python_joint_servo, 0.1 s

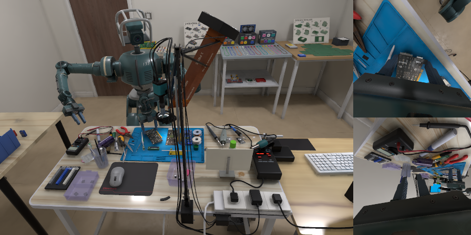R joints 49 99 -66 121 131 -22 -73, 435 -324 126, 63 57 -53, -76 58 -29, 26. L joints 85 27 -98 108 76 -84 110, 416 72 22, 10 5 -99, -45 89 0, 71. Torso joints 267. Base. Camera 1446 264 771, -84 -2 -54, 2 100 -6
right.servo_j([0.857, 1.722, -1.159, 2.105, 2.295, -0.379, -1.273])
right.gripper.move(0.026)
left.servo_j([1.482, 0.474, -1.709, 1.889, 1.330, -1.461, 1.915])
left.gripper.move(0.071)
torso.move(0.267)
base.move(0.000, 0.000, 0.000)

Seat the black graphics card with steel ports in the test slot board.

right.servo_j([0.856, 1.718, -1.168, 2.102, 2.300, -0.372, -1.286])
left.servo_j([1.495, 0.484, -1.700, 1.921, 1.342, -1.477, 1.933])
left.gripper.move(0.061)
torso.move(0.271)
